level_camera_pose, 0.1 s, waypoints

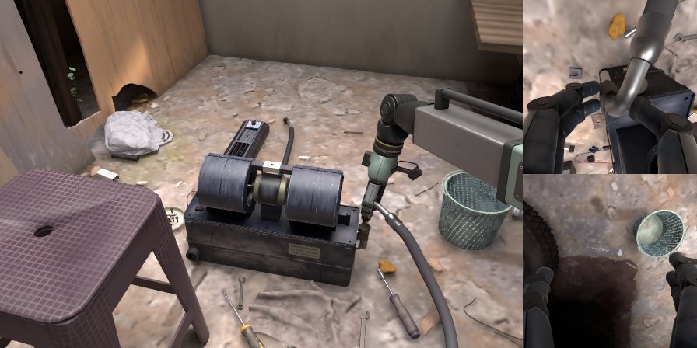R 678 447 813, 0 100 0, -96 0 27, 126, tips 0 -75 146, 12 74 147, -12 74 147. L 236 704 802, -15 99 -9, -40 -14 -90, 22, tips 0 21 146, 12 -19 147, -12 -18 147. Camera 857, -1 60 80, 100 1 0
R670612453500600500404500527126t500500500i500500500m500500500 L559676450485599491460486410022t500500500i500500500m500500500

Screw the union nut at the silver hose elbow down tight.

L559676451485599491482489402002t500477489i500517493m500516493
